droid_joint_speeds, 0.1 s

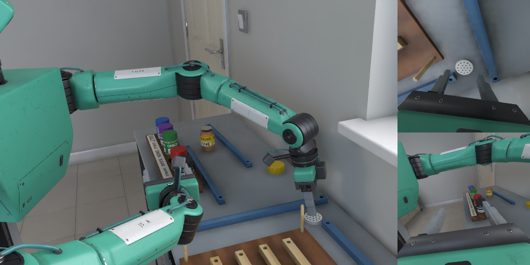R joints 88 41 -108 110 10 44 -115, 445 19 200, -37 93 -1, 93 37 0, 84. L joints 91 16 -107 55 95 -68 27, 798 126 51, 18 -3 -98, 21 98 1, 61. Torso joints 538. Base. Camera 698 -781 639, -19 91 -38, 98 17 -9

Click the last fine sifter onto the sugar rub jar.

[0.00, 0.00, 0.00, 0.00, 0.00, 0.00, 0.00, 0.23, -0.11, -0.03, 0.00, -0.05, -0.05, 0.08, -0.01, 0.44, -0.001, 0.000, 0.000, 0.00]
